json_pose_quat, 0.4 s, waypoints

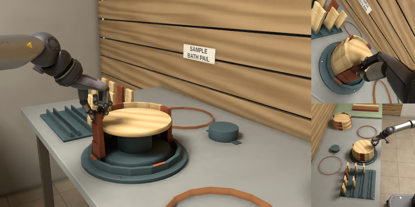R 407 -355 130, 10 -1 -99, 99 -12 10, 4, tips 12 30 104, 20 47 105, 5 47 105, -8 36 47. Base. Camera 50 -1004 380, 61 73 -29, 77 -64 0
{"arm": {"position": [0.407, -0.355, 0.130], "rotation": [0.035, 0.746, 0.664, 0.036], "gripper": 0.004, "thumb": [0.012, 0.030, 0.104], "index": [0.020, 0.047, 0.105], "middle": [0.005, 0.047, 0.105], "ring": [-0.008, 0.036, 0.047]}, "base": [0.000, 0.000, 0.000]}

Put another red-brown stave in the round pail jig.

{"arm": {"position": [0.408, -0.354, 0.120], "rotation": [0.032, 0.746, 0.664, 0.033], "gripper": 0.000, "thumb": [0.013, 0.042, 0.100], "index": [0.018, 0.042, 0.103], "middle": [0.005, 0.042, 0.103]}}
